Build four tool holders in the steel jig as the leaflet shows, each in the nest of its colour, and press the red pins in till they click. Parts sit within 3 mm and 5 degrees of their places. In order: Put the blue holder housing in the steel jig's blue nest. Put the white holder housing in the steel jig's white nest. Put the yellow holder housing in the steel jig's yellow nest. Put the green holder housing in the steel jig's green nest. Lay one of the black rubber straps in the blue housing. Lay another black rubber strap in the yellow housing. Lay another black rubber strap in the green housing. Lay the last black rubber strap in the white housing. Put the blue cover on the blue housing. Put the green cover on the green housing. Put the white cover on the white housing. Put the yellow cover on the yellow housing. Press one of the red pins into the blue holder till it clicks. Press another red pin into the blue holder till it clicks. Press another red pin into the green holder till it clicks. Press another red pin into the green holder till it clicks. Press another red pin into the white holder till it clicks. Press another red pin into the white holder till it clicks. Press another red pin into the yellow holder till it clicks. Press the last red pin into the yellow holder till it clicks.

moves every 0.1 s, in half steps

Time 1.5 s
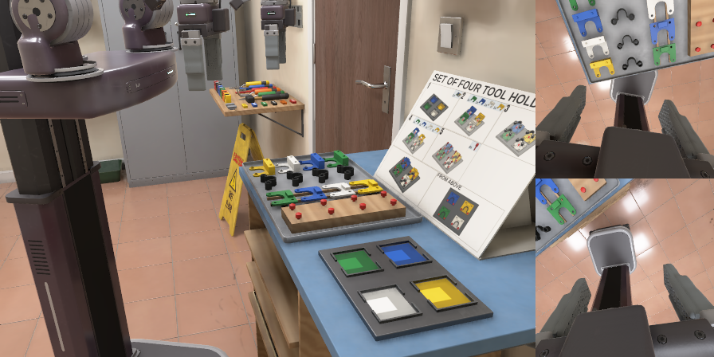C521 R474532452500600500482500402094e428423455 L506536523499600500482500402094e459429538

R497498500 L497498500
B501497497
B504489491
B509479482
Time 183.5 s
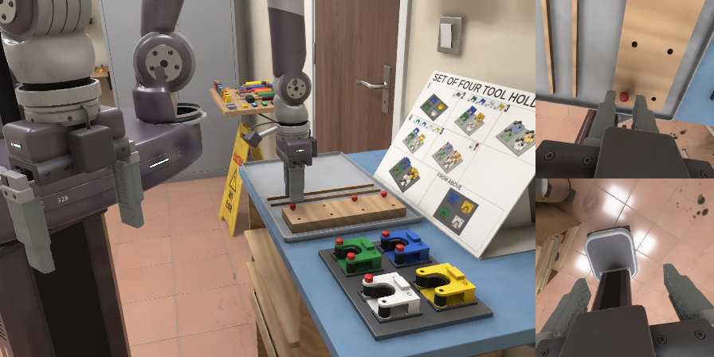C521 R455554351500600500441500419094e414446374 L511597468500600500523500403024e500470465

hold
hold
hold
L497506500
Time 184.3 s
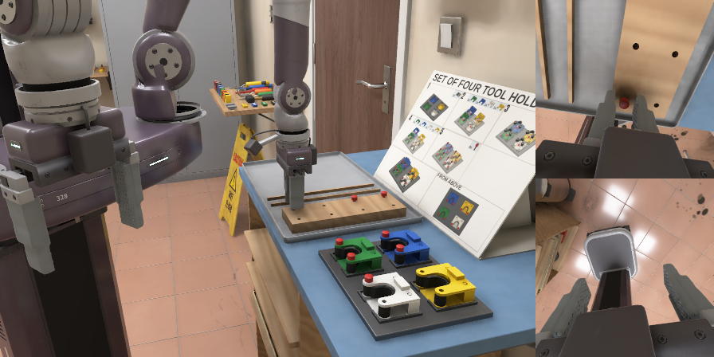C521 R455554351500600500441500419094e414446373 L511601468500600500523500403024e504474466

L498510499e513510502
L497502500e507504500
L497500500e504502501
Le500500500
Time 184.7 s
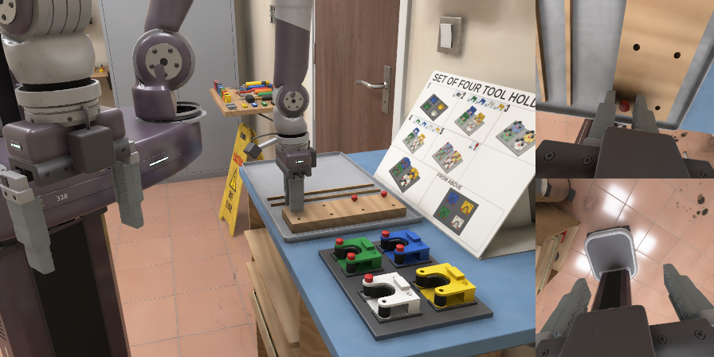C521 R455554351500600500441500419094e414446373 L511602468501600500523500403024e506475467

L498498499500500500476
hold
hold
hold
L500496500
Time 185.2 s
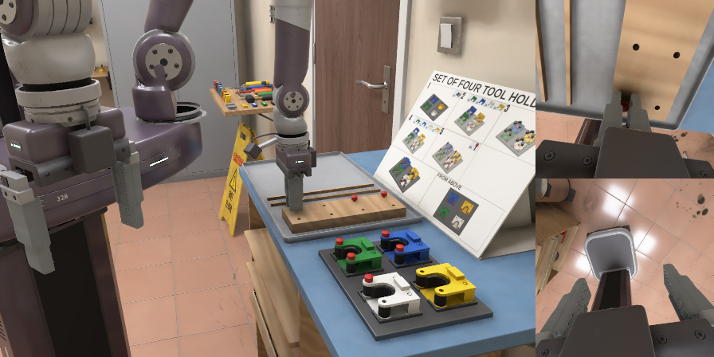C521 R455554351500600500441500419094e414446374 L511602468501600500523500403011e506475467

Re500502500 L497480500e496482499
L498460499
Re500502500 L502438487e473444483
L507428470
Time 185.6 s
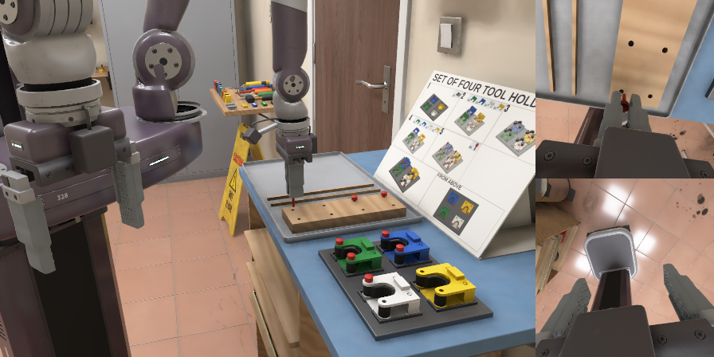C521 R455554351500600500441500419094e414446374 L512592466501600500523500403011e503468465

L517440443
L525462414499500502500
L532480397
L536490393
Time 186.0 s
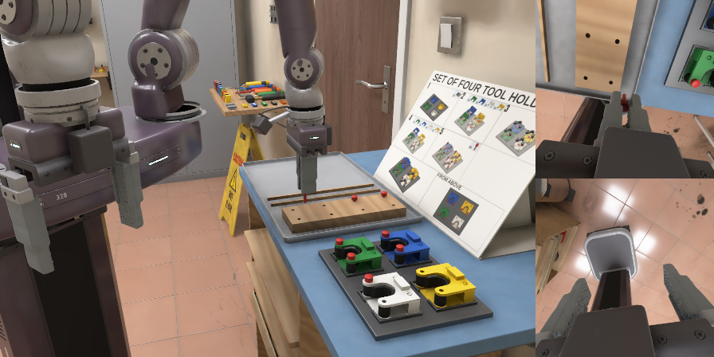C521 R455554350500600500441500419094e414446374 L518585449500600501524501403011e498461453

L535496394
L532498395
L532498395497500500500
L532498395
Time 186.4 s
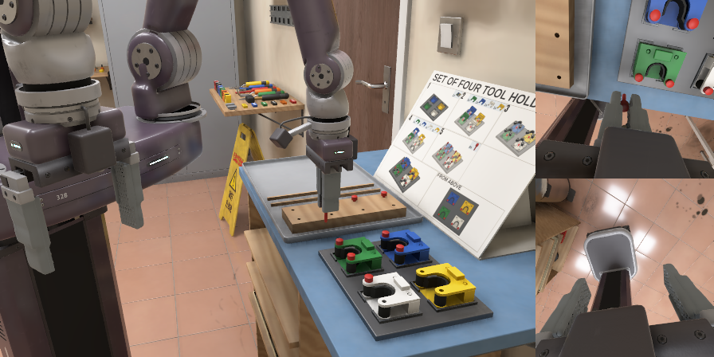C521 R455554350500600500441500419094e414446374 L526585428500600502524502403011e500463439

L532498395
L532500395
L532500395
L533500396
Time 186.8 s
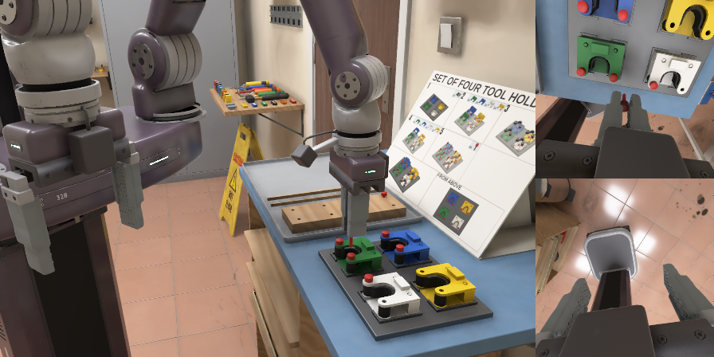C521 R455554350500600500441500419094e414446374 L533585406500600502524502403011e501468427

L532502397
L530506403
L523514423497500498500
L517522443
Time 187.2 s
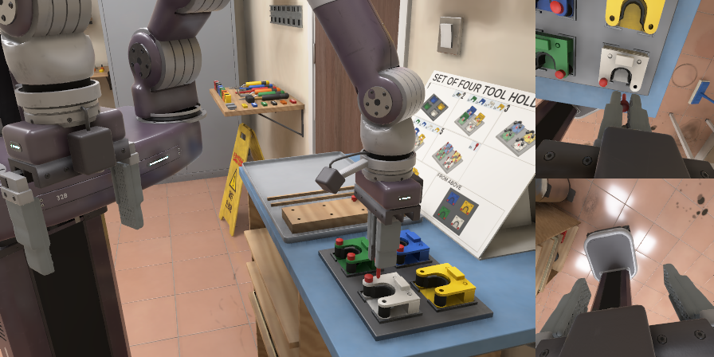C521 R455554350500600500441500419094e414446374 L540588388500600501524501403011e504477417

L509524470
L504524488
L501516498
L499508502
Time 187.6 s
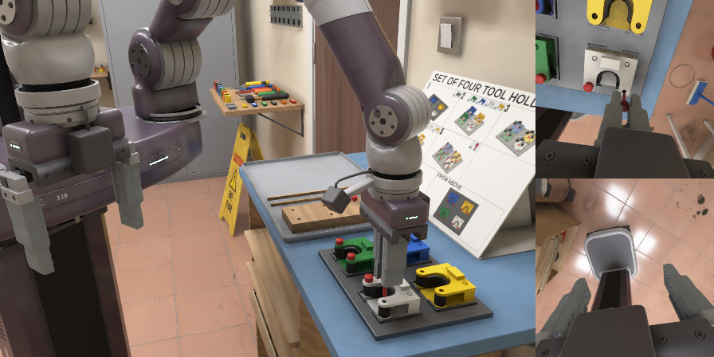C521 R455554350500600500441500419094e413446374 L541592385501600500524500403011e505482414

hold
L497500500
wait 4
L499500502
L500504500
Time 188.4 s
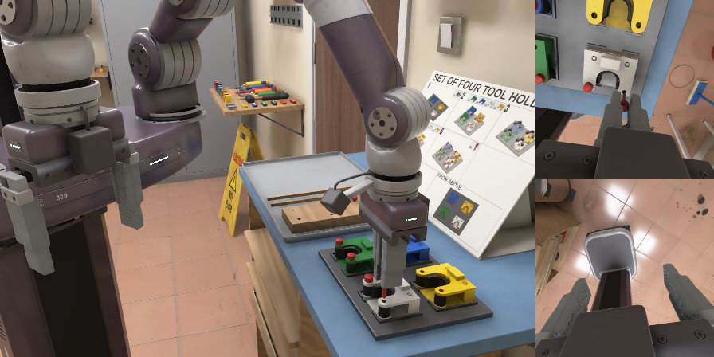C521 R455554350500600500441500419094e414446374 L541592385501600500524500403011e505482414

L500508500
L499510502
L499510502
L499508502
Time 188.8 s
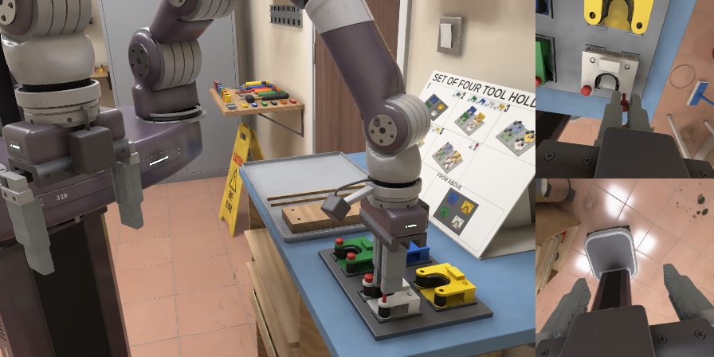C521 R455554350500600500441500419094e414446374 L541595385500600500524500403011e506484413

L499510502
L499510502
L497510500
L497512500
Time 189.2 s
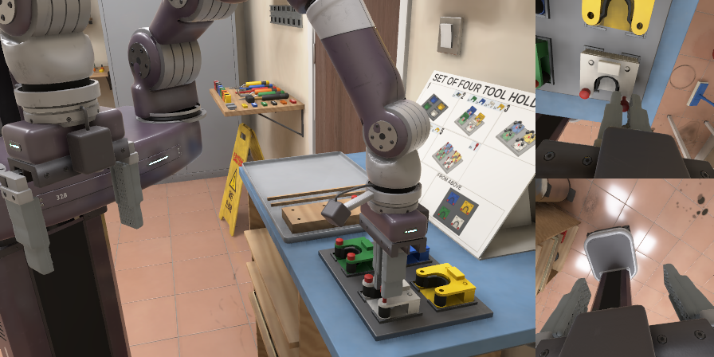C521 R455554350500600500441500419094e414446374 L541597385501600500524500403011e507485413

L497514500
L497514500
L497514500
L497518500
